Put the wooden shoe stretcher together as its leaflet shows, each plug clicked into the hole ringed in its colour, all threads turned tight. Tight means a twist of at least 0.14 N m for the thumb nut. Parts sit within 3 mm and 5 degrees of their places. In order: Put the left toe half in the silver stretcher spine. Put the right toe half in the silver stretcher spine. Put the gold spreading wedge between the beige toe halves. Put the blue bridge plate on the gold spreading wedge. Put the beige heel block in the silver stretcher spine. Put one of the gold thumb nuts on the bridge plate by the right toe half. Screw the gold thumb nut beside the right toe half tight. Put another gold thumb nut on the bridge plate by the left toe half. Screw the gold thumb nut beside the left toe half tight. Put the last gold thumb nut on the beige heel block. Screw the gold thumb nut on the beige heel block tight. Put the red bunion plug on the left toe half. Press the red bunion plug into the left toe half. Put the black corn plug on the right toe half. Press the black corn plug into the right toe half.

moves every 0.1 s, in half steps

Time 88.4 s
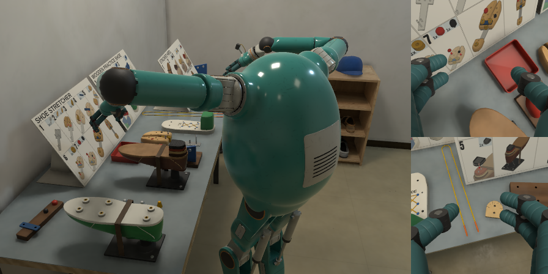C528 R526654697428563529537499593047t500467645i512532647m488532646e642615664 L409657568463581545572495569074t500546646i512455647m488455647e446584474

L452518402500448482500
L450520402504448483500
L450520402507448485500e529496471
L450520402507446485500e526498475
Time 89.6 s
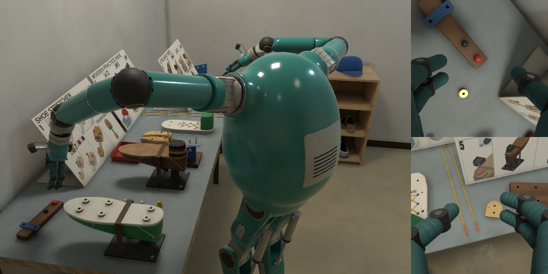C528 R526654697428563529537499593047t500467645i512532647m488532646e642615664 L376671504464593508452474584074t500546646i512455647m488455647e455582465

L448530407503438472500
L449530411503440470500
L458534424503448472500
L464536439503454474500
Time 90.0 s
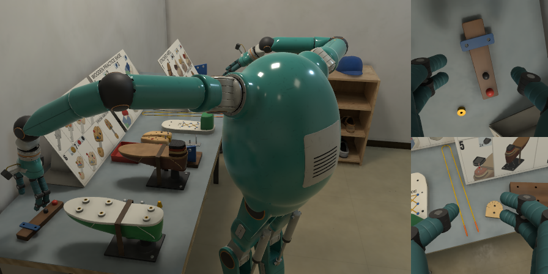C528 R526654697428563529537499593047t500467645i512532647m488532646e642615664 L367679486485599499418488556074t500546646i512455647m488455647e444588474

L471540451504458476500
L479546470504464478500
L488544485504472481500
L494526497
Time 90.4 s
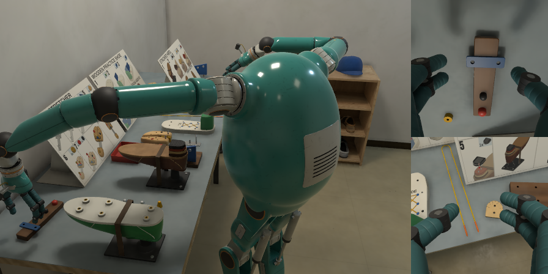C528 R526654697428563529537499593047t500467645i512532647m488532646e642615664 L364687481500600500407500536074t500546646i512455647m488455647e433602487

hold
hold
hold
L500500500500498500500
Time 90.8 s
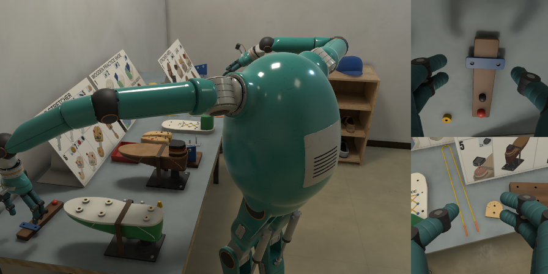C528 R526654697428563529537499593047t500467645i512532647m488532646e642615664 L363688481501600500406501534074t500546646i512455647m488455647e433604488

hold
L499512506
L495528515
L494542519
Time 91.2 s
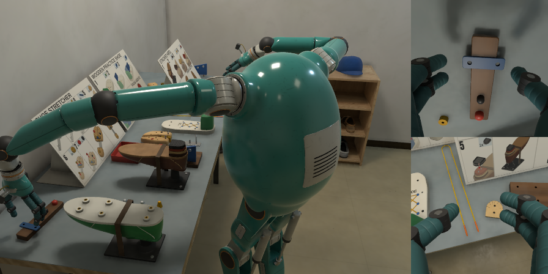C528 R526654697428563529537499593047t500467645i512532647m488532646e642615664 L363692483501600500406501534074t500546646i512455647m488455647e432606490

L494550517498500500500
L497546510
L498538504
L500522500
